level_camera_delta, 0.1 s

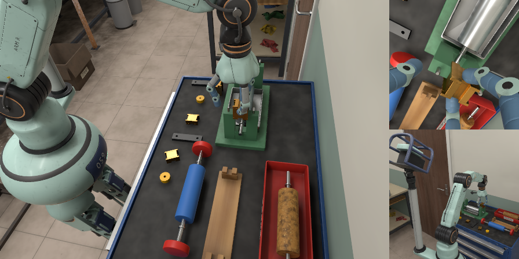R 53 467 503, 1 100 -1, 97 -1 -25, 46, tips 0 -50 147, 19 9 148, -20 9 148. Base. Camera 1572, -9 74 67, 99 12 0

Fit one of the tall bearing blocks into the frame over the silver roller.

R499521499500500500485t500500500i479498491m522497491 B500500500
